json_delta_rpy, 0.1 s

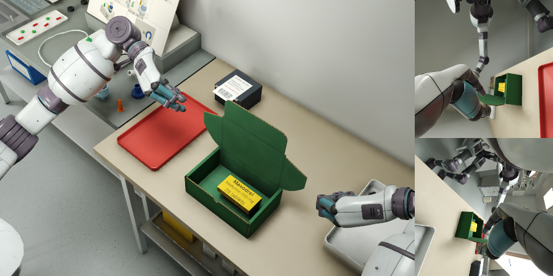R 834 -304 204, 40 66 -64, -85 52 0, 15, tips 22 33 153, 23 83 154, 9 54 93. L 826 186 202, 39 -67 -63, 68 67 -29, 16, tips 22 -33 153, 23 -84 155, 8 -54 92. Base. Camera 223 -467 1083, 48 44 -76, 67 -74 0

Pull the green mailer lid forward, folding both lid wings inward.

{"right": {"position": {"x": 4.9, "y": 10.8, "z": -2.6}, "rotation": {"roll": 0.0, "pitch": 0.0, "yaw": 0.9}}, "left": {"position": {"x": 6.6, "y": -5.9, "z": -2.3}, "rotation": {"roll": 2.7, "pitch": -4.0, "yaw": -4.8}, "grip": 0.14}}
